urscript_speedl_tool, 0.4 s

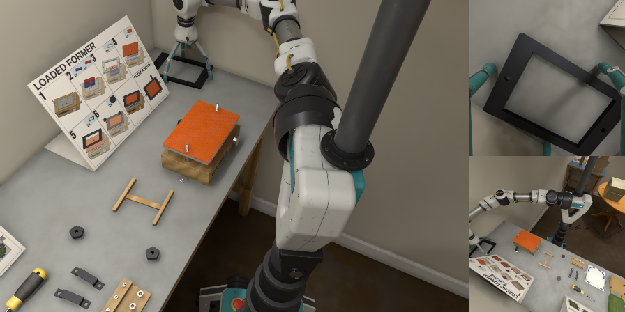R -106 918 1222, 0 100 0, -96 0 29, 175, tips 0 -100 198, 87 50 198, -87 50 198. Base. Camera 930, 7 75 66, 100 -9 0

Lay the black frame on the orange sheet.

speedl(in_tool([0.000, 0.000, 0.000, 0.00, 0.00, 0.00]), a=5)
rq_move(8)
set_thumb([0.000, 0.028, 0.005])
set_index([-0.027, -0.015, 0.005])
set_middle([0.012, -0.007, 0.003])
set_base([0.000, 0.000, 0.000])
